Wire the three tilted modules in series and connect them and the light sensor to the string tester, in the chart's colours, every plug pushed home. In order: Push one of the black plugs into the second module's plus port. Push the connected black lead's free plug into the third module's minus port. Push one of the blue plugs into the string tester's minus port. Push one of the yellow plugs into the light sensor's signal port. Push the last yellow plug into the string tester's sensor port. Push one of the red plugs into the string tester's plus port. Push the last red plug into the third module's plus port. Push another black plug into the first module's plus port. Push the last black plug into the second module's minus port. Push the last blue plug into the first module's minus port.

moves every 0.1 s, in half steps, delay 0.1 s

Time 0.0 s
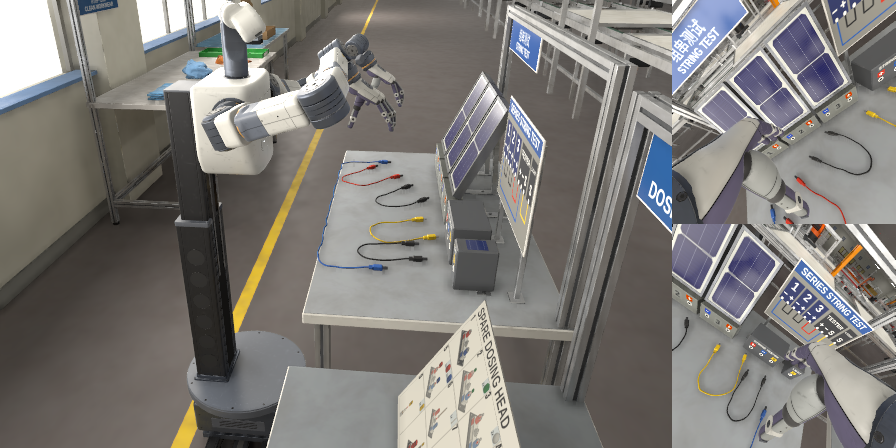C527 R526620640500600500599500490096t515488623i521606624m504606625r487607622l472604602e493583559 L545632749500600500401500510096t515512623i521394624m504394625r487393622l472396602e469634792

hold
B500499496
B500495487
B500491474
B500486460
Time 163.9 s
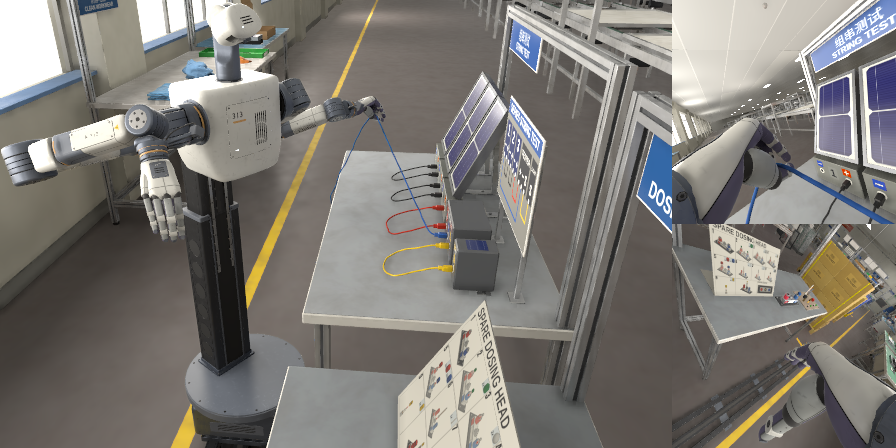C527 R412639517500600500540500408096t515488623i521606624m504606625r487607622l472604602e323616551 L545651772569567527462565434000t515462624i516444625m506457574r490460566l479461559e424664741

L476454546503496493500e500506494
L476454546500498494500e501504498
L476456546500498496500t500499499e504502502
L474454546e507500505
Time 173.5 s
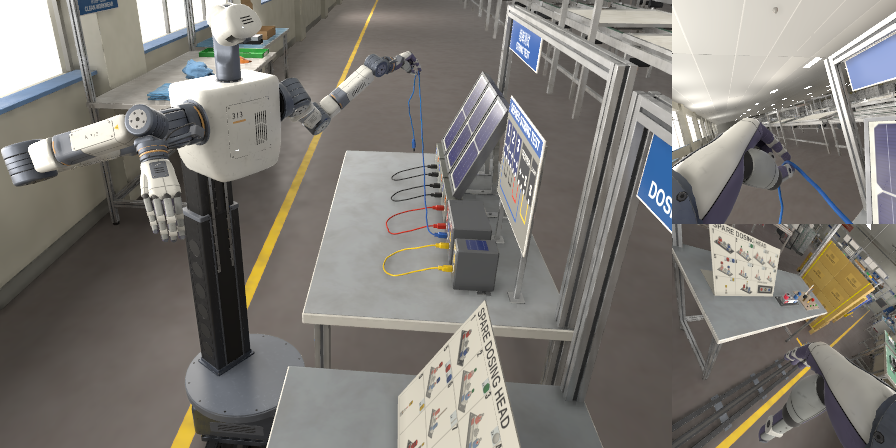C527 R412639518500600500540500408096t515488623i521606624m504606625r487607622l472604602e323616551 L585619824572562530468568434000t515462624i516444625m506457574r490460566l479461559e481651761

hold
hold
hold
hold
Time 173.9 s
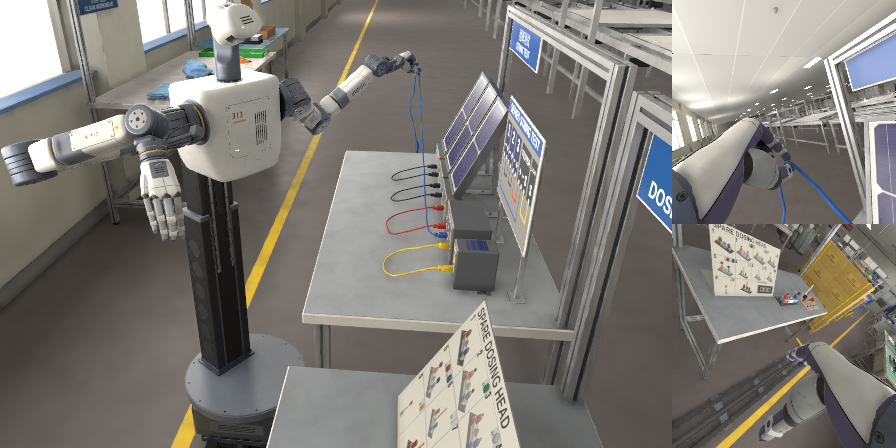C527 R412639518500600500540500408096t515488623i521606624m504606625r487607622l472604602e323616551 L585619824572562530468568434000t515462624i516444625m506457574r490460566l479461559e481651761

hold
hold
hold
hold
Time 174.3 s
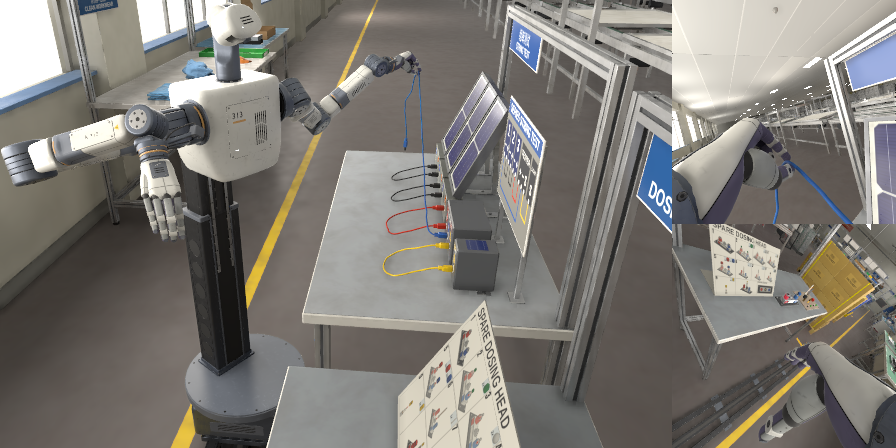C527 R412639518500600500540500408096t515488623i521606624m504606625r487607622l472604602e323616551 L585619824572562530468568434000t515462624i516444625m506457574r490460566l479461559e481651761

hold
Lt499497500
hold
hold
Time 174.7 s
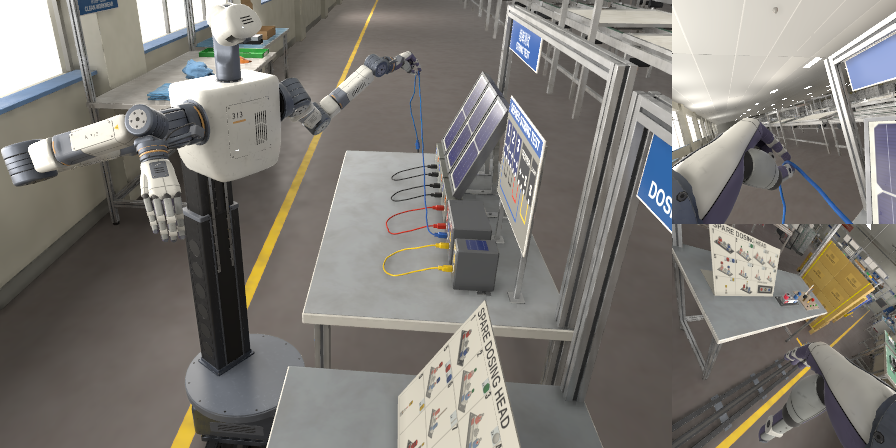C527 R412639518500600500540500408096t515488623i521606624m504606625r487607622l472604602e323616551 L585619824572562530468568434000t515462624i516444625m506457574r490460566l479461559e481651761

hold
hold
Lt500497499
hold
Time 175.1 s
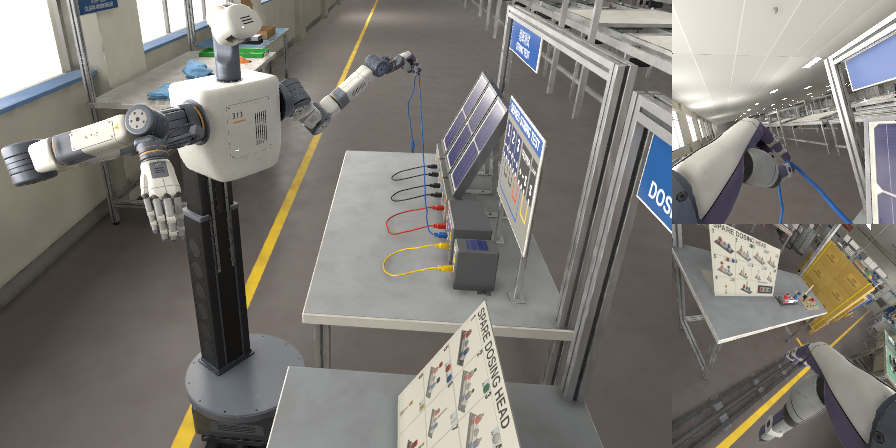C527 R412639518500600500540500408096t515488623i521606624m504606625r487607622l472604602e323616551 L585619824572562530468568434000t515462625i516444625m506457574r490460566l479461559e481651761

hold
hold
Lt500497498
hold
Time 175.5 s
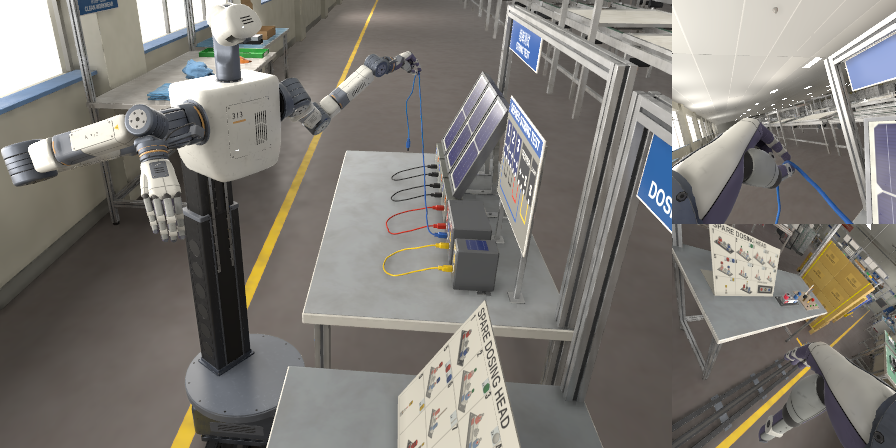C527 R412639518500600500540500408096t515488623i521606624m504606625r487607622l472604602e323616551 L585619824572562530468568434000t515462625i516444625m506457574r490460566l479461559e481651761

hold
Lt500498499
hold
Lt499498500
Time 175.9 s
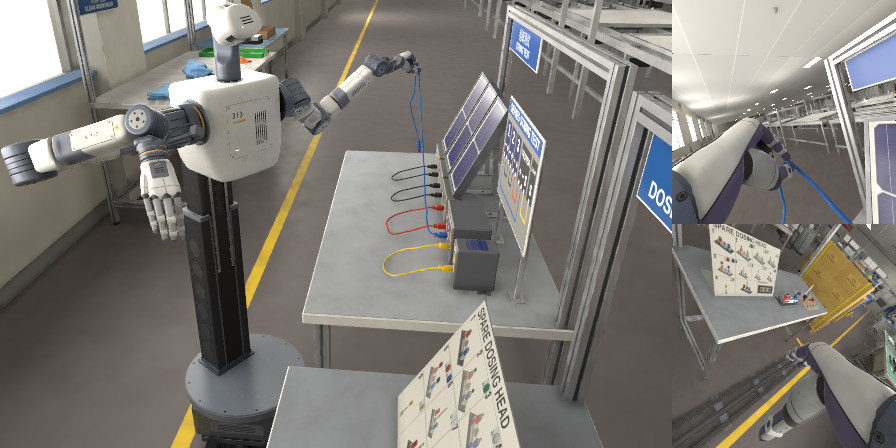C527 R412639518500600500540500408096t515488623i521606624m504606625r487607622l472604602e323616551 L585619824572562530468568434000t515462624i516444625m506457574r490460566l479461559e481651761

Lt499498500
hold
hold
hold
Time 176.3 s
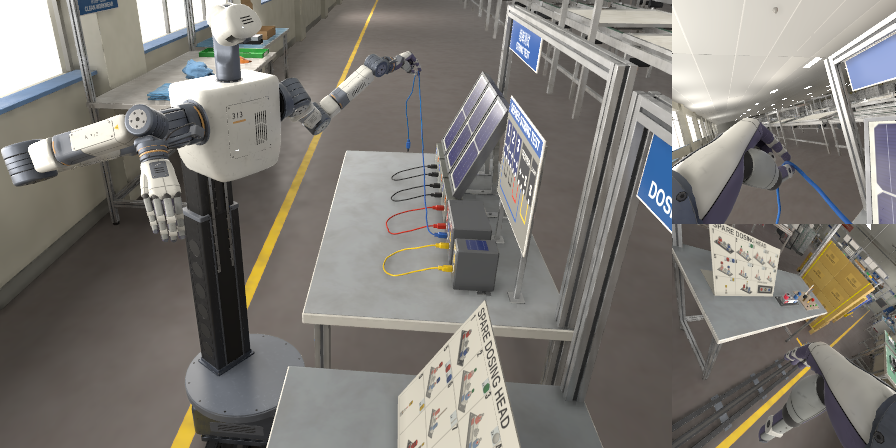C527 R412639518500600500540500408096t515488623i521606624m504606625r487607622l472604602e323616551 L585619824572562530468568434000t515463624i516444625m506457574r490460566l479461559e481651761

hold
hold
hold
hold
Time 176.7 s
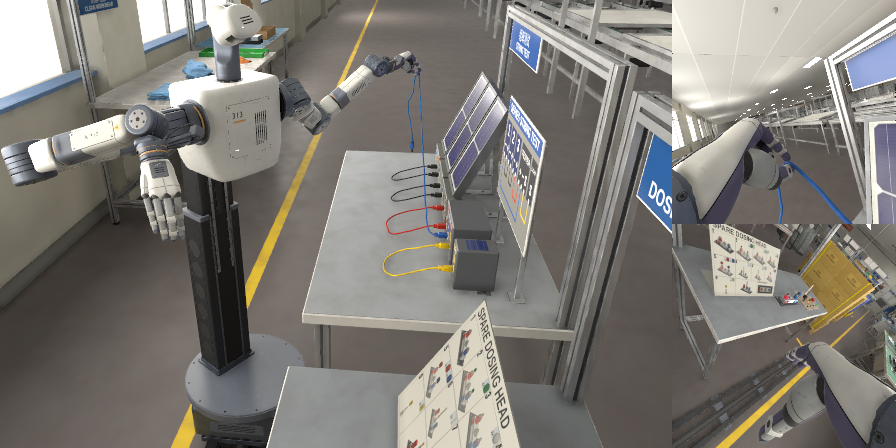C527 R412639518500600500540500408096t515488623i521606624m504606625r487607622l472604602e323616551 L585619824572562530468568434000t515463624i516444625m506457574r490460566l479461559e481651761

Lt500497499
hold
L500500500
L500502496
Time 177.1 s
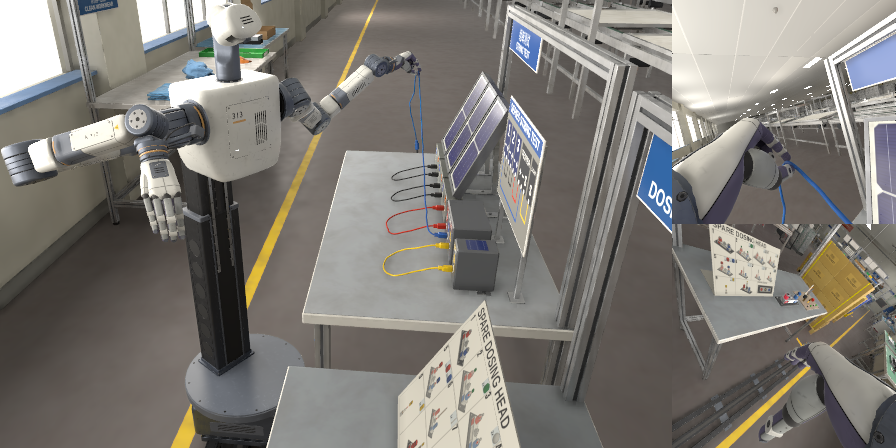C527 R412639518500600500540500408096t515488623i521606624m504606625r487607622l472604602e323616551 L585619824572562530468568434000t515462624i516444625m506457574r490460566l479461559e481651761

L499504487e492504499
L498508480
L496510474
L493514471t500498500
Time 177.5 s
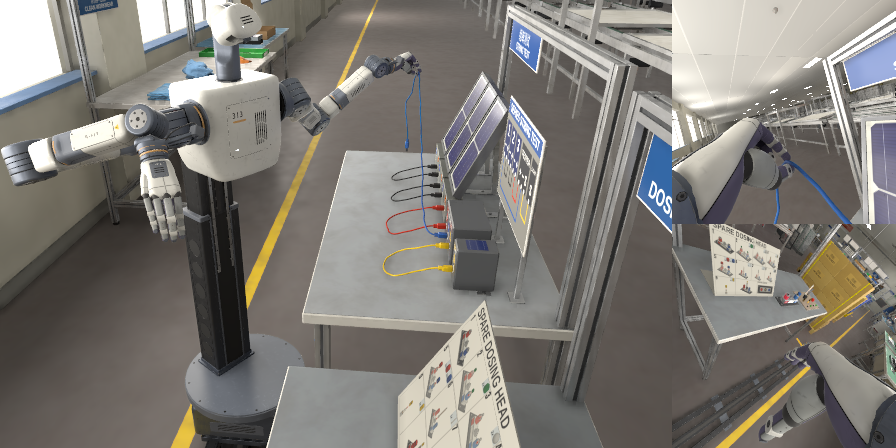C527 R412639518500600500540500408096t515488623i521606624m504606625r487607622l472604602e323616551 L585619821572562530468568434000t515461624i516444625m506457574r490460566l479461559e479652761

L490518467
L481524468
L471528470
L460532481
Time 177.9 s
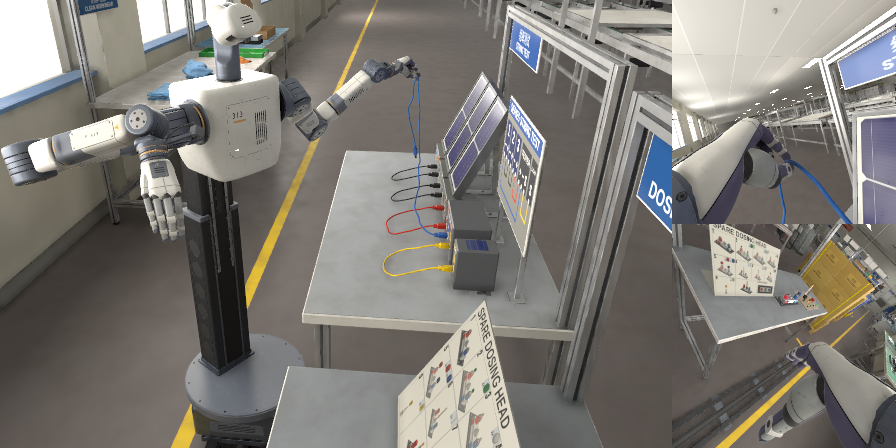C527 R412639518500600500540500408096t515488623i521606624m504606625r487607622l472604602e323616551 L583623815572562530469568434000t515460624i516444625m506457574r490460566l479461559e477657759

L454536491t501500500
L450538501t500501500
L448538504
L450540505t500501500e443518487
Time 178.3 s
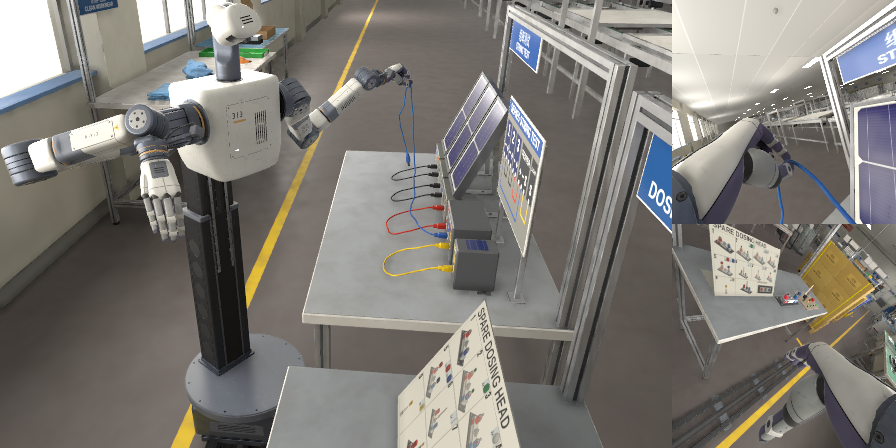C527 R412639518500600500540500408096t515488623i521606624m504606625r487607622l472604602e323616551 L574630813572562530469568434000t515461624i516444625m506457574r490460566l479461559e468663755

L450542505
L452542506
L452540506
L454542507
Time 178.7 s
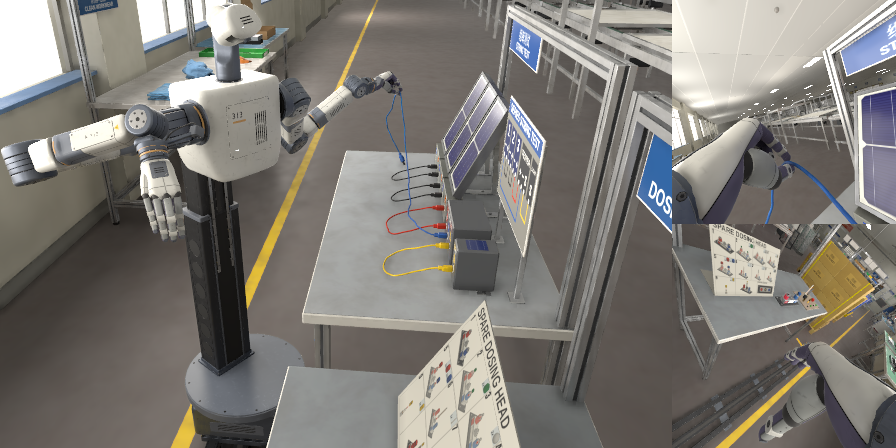C527 R412639518500600500540500408096t515488623i521606624m504606625r487607622l472604602e323616551 L564638814572562530469568434000t515462624i516444625m506457574r490460566l479461559e458667752

L454542507
L454544507
L455544505
L457546504499500502500
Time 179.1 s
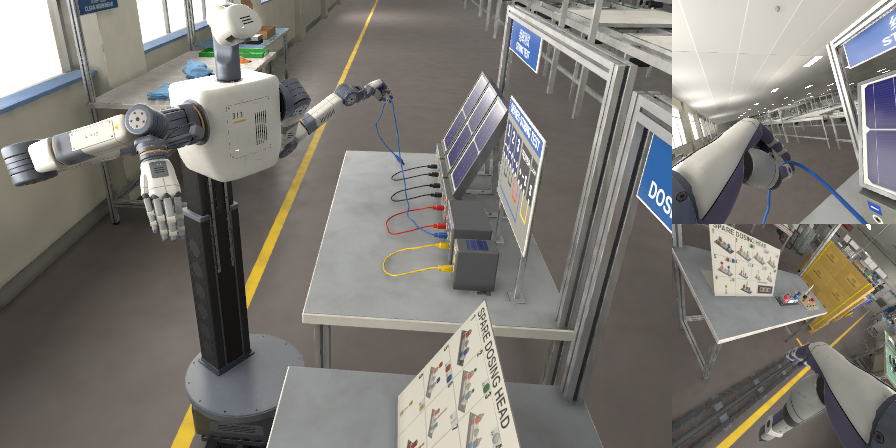C527 R412639518500600500540500408096t515488623i521606624m504606625r487607622l472604602e323616551 L555646815572562530468569434000t515462624i516444625m506457574r490460566l479461559e448670748

L461546501496500505500
L464550498495500507500
L466554494493498506500
L471556492493498506500
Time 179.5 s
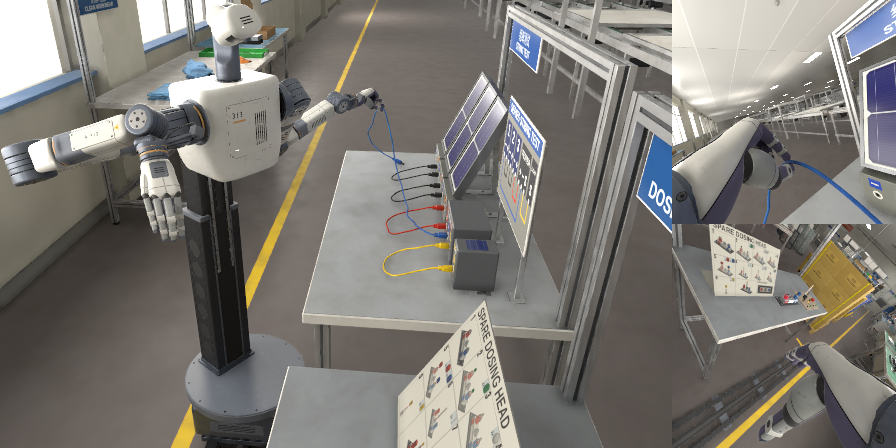C527 R412639518500600500540500408096t515488623i521606624m504606625r487607622l472604602e323616551 L547655816570565529467566433000t515462624i516444625m506457574r490460566l479461559e440671744

L476556490492498508500
L479556489492500508500
L480558485492500508500
L483558484493500506500
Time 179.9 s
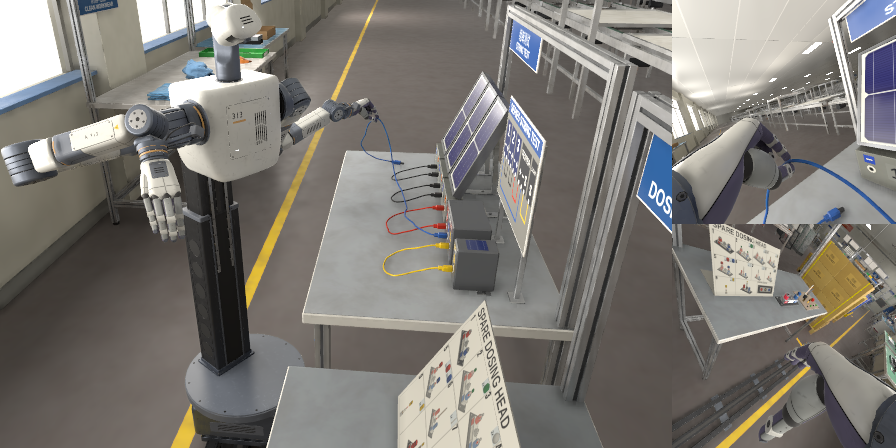C527 R412639518500600500540500408096t515488623i521606624m504606625r487607622l472604602e323616551 L542666814567569527465562430000t515462624i516444625m506457574r490460566l479461559e435673740

L484558480493498506500
L487558479495498507500
L488556477495498507500
L491556475493500506500
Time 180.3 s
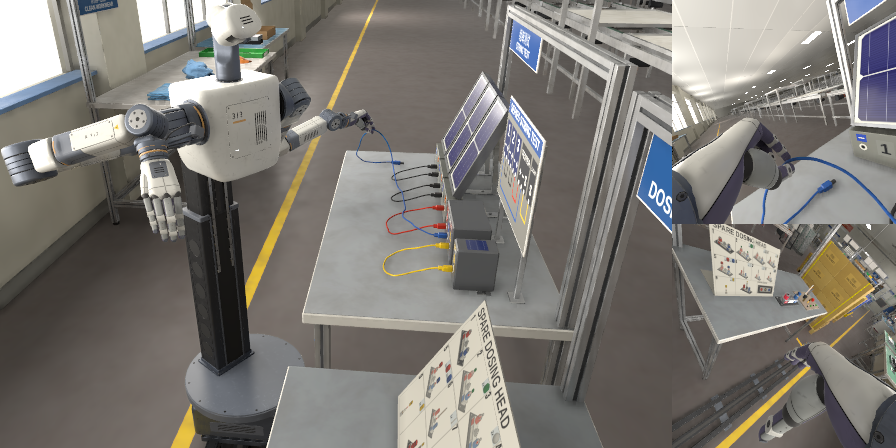C527 R412639518500600500540500408096t515488623i521606624m504606625r487607622l472604602e323616551 L538678810564573525463557427000t515462624i516444625m506457574r490460566l479461559e433676734

L492554473493500506500
L495550472493500506500
L496546472492498508500
L497540475492498508500
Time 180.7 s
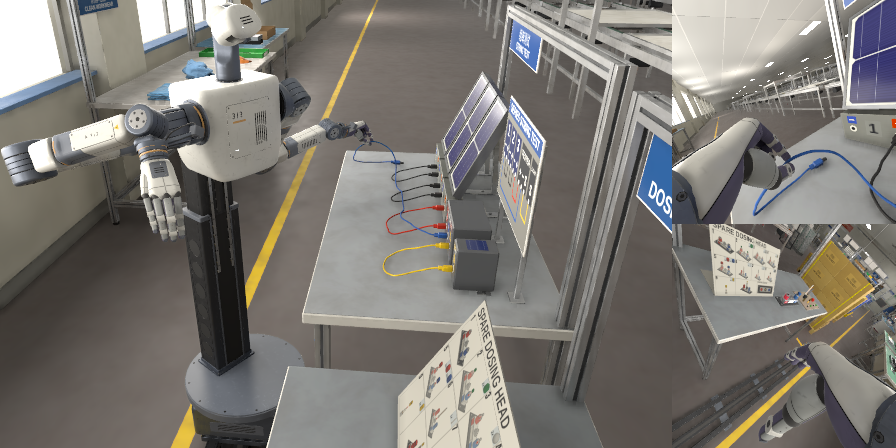C527 R412639518500600500540500408096t515488623i521606624m504606625r487607622l472604602e323616551 L537689805561576522461553424000t515462624i516444625m506457574r490460566l479461559e432679729

L499536476493498506500
L498532480493500506500t500501500
L499526482493500506500
L499520487493500506500i500501500
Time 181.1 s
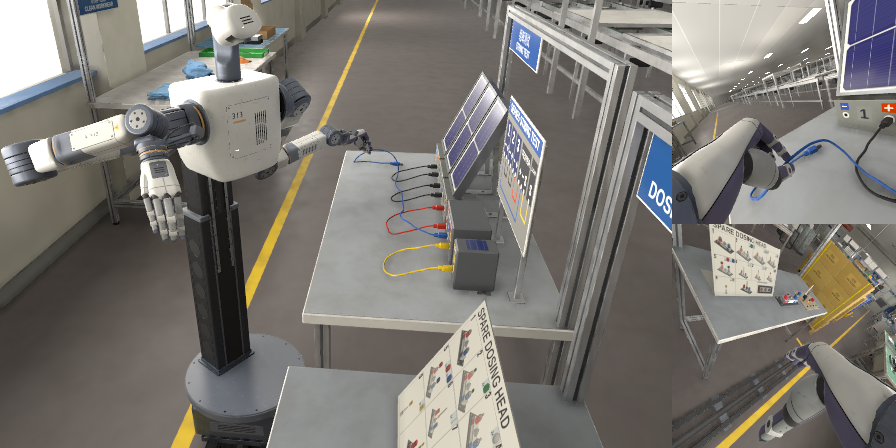C527 R412639518500600500540500408096t515488623i521606624m504606625r487607622l472604602e323616551 L536696800557580519460547422000t515462624i516444625m506457574r490460566l479461559e432682724

L500516489494498504500t500499500
Lt500499500
hold
hold
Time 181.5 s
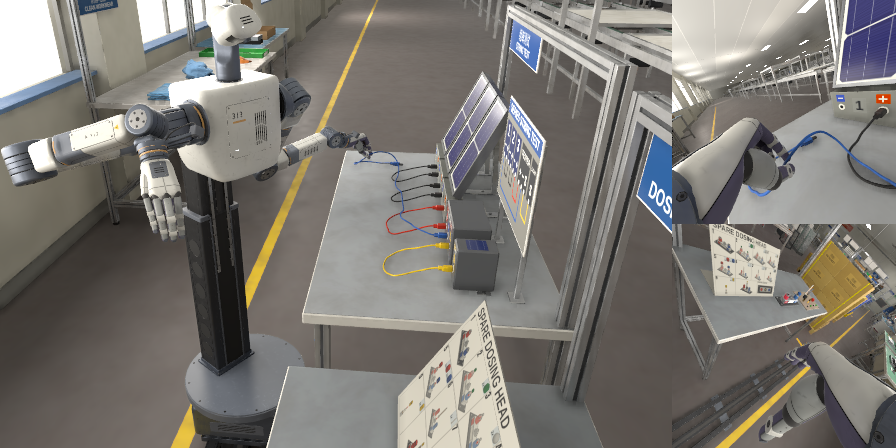C527 R412639518500600500540500408096t515488623i521606624m504606625r487607622l472604602e323616551 L536700798555582516459543420000t515463624i516444626m506457574r490460566l479461559e433683723

L504508500495502502500t500506500i499494500
L509516499487502505500t500518500i499482500
L513522501479502509500t500518500i499481500
L514522502473504512500
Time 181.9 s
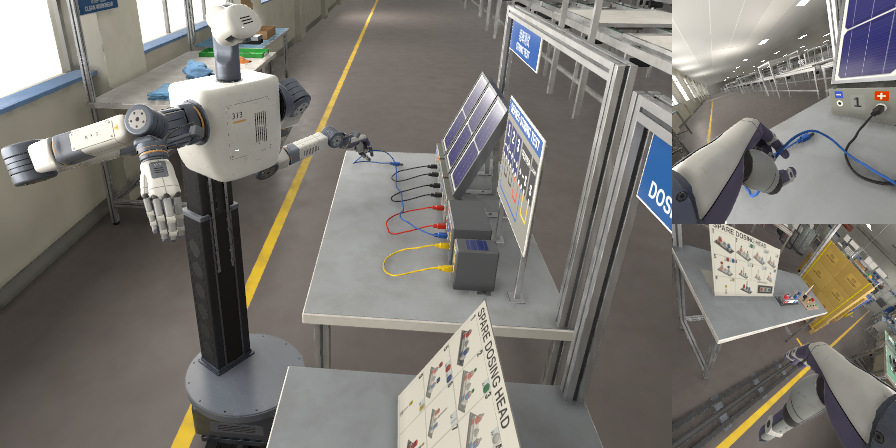C527 R412639518500600500540500408096t515488623i521606624m504606625r487607622l472604602e323616551 L537702798553584511458538418012t515473625i515434626m506457574r490460566l479461559e433682725

L514522502469504513500
L514520502469504511500t500502500
L514522502469506511500e515468552
L512524503471506512500e518466551
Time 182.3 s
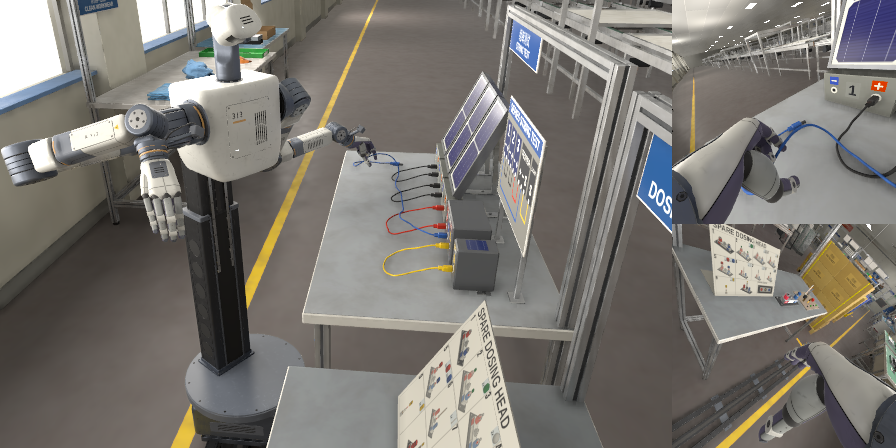C527 R412639518500600500540500408096t515488623i521606624m504606625r487607622l472604602e323616551 L540706797546588492453517413026t515481624i515425626m506457574r490460566l479461559e436678734

L512522503475506509500
L510518502480504507500
L506510500
hold
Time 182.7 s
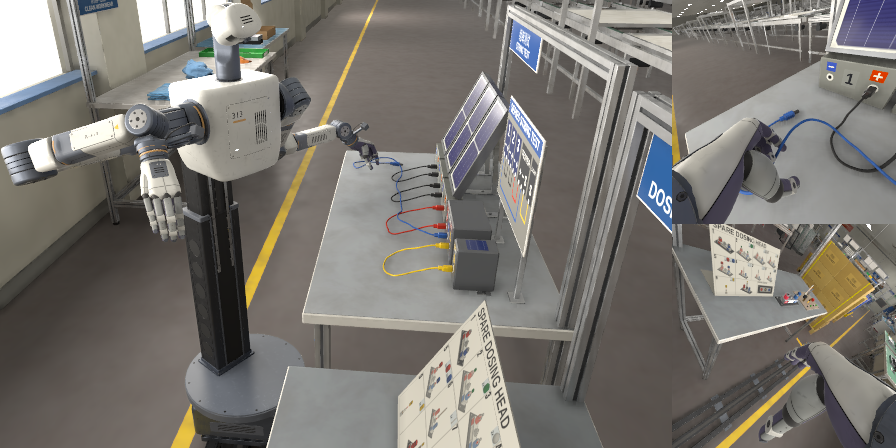C527 R412639518500600500540500408096t515488623i521606624m504606625r487607622l472604602e323616551 L542710797541588476449500414026t515482624i515425626m506457574r490460566l479461559e439672742

hold
hold
hold
L502492505
L503480508
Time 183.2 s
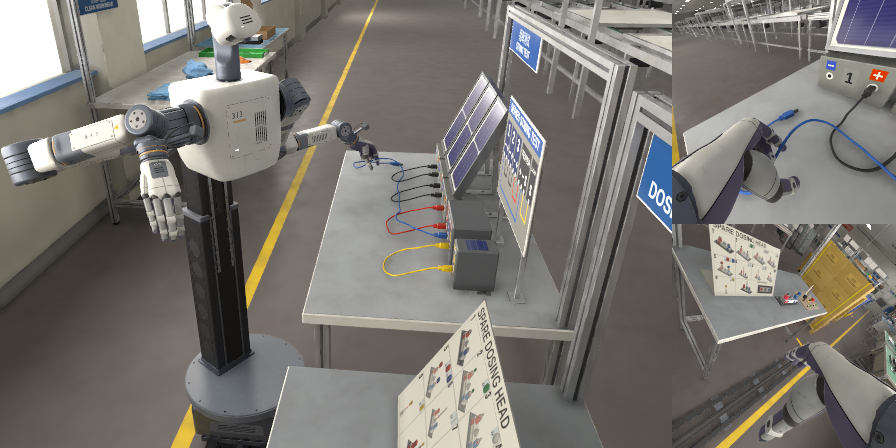C527 R412639518500600500540500408096t515488623i521606624m504606625r487607622l472604602e323616551 L542710797540588476449500414026t515482624i515425626m506457574r490460566l479461559e440672742

L505464513
L507450518498500499500
L511436524497496497500
L516430533496492494500
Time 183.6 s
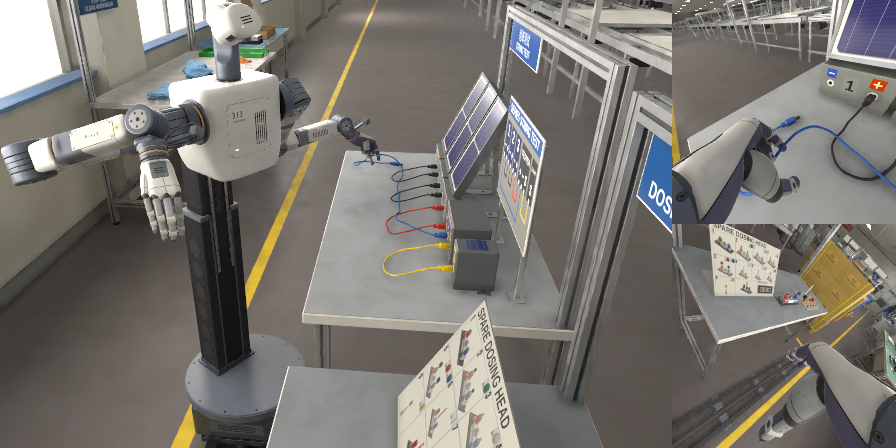C527 R412639518500600500540500408096t515488623i521606624m504606625r487607622l472604602e323616551 L543704799541588476449500414026t515482624i515425626m506457574r490460566l479461559e441670745

L535448552495488491500
L550476571495484487500
L556508573493482486500
L551530565495482485500
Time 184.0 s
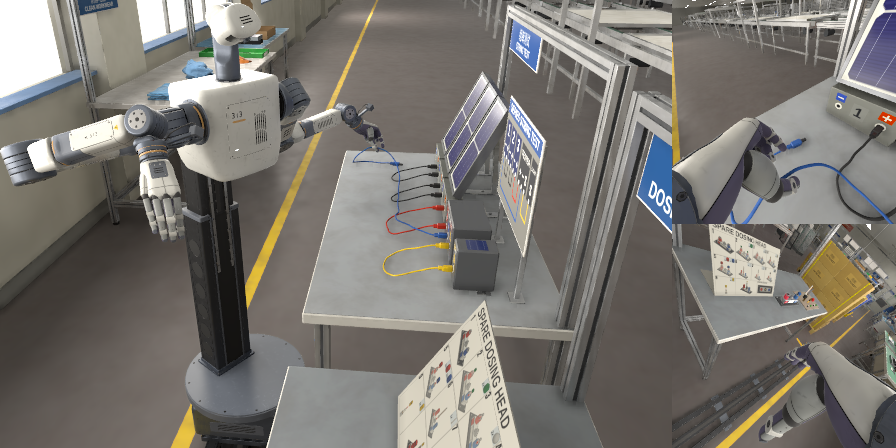C527 R412639517500600500540500408096t515488623i521606624m504606625r487607622l472604602e323616551 L549694809547585476456499410026t515482624i515425626m506457574r490460566l479461559e448666751

L535544545497482488500
L520550526498486490500
L507542509499492493500
L500532504
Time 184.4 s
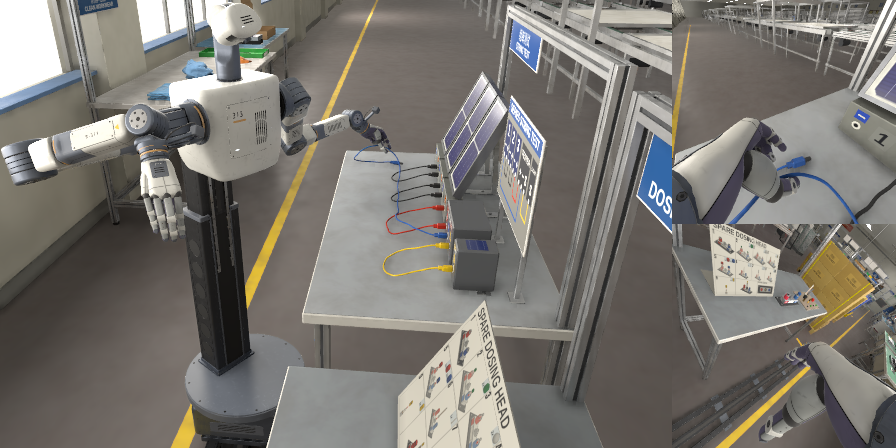C527 R412639518500600500540500408096t515488623i521606624m504606625r487607622l472604602e323616551 L557701818557580479466499406026t515482624i515425626m506457574r490460566l479461559e459668751

L499518502
hold
hold
hold
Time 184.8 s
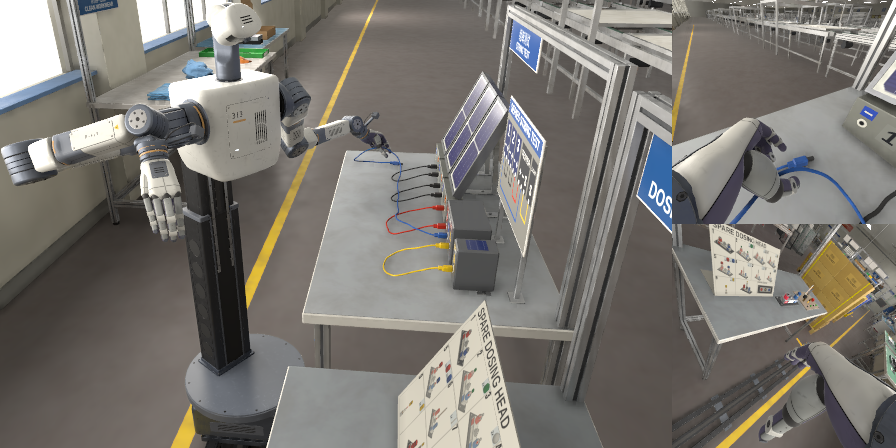C527 R412639518500600500540500408096t515488623i521606624m504606625r487607622l472604602e323616551 L557705819558579479467500406026t515482624i515425626m506457574r490460566l479461559e460670750

L512506498500492500500t500494500i500505500
L524512499500484500500
L533522499500478500500t500494500i500506500
L533530499500478500500t500495500i500506500
